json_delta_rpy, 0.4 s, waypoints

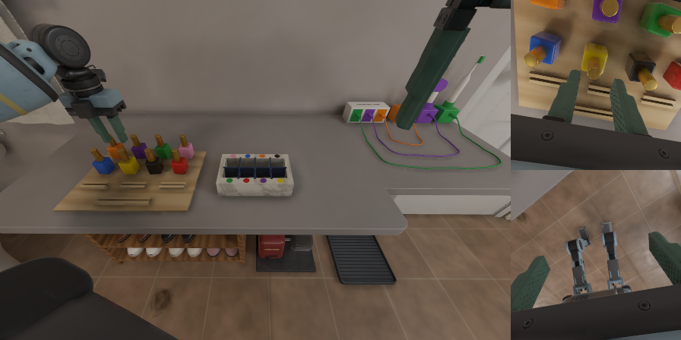R 422 -100 328, 0 0 -100, 0 -100 0, 110. L 494 541 127, 1 0 -100, 35 -94 0, 34. Base. Camera 220 30 406, 69 27 -67, 36 -93 0

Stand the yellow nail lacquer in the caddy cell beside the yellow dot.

{"right": {"position": {"x": -0.1, "y": 0.2, "z": 0.2}}, "left": {"position": {"x": -2.5, "y": 1.2, "z": -46.4}, "rotation": {"roll": 0.2, "pitch": 0.0, "yaw": 0.0}}, "base": {"forward": -0.1, "left": 0.0, "turn_left": 0.0}}
